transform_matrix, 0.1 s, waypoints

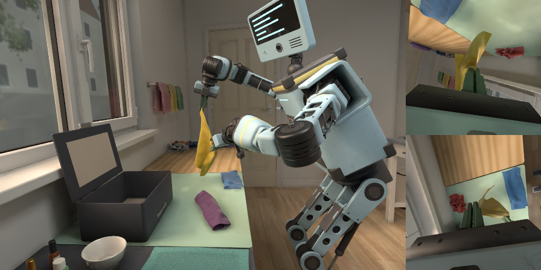R 541 -20 356, 32 -27 -91, -95 -1 -33, 2. L 483 95 181, 55 -69 -47, 78 63 -1, 3. Base. Camera 396 1146 389, 12 -98 -14, -99 -12 -5
right matrix: -0.081 -0.945 0.317 0.541 -0.962 -0.008 -0.271 -0.020 0.259 -0.327 -0.909 0.356; gripper: 0.002
left matrix: -0.306 0.776 0.552 0.483 0.362 0.631 -0.686 0.095 -0.880 -0.010 -0.474 0.181; gripper: 0.003
base: 0.000 0.000 0.000

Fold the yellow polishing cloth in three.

right matrix: -0.094 -0.939 0.331 0.543 -0.964 0.004 -0.264 -0.022 0.247 -0.344 -0.906 0.361; gripper: 0.000
left matrix: -0.322 0.774 0.545 0.482 0.388 0.633 -0.670 0.098 -0.863 -0.004 -0.505 0.172
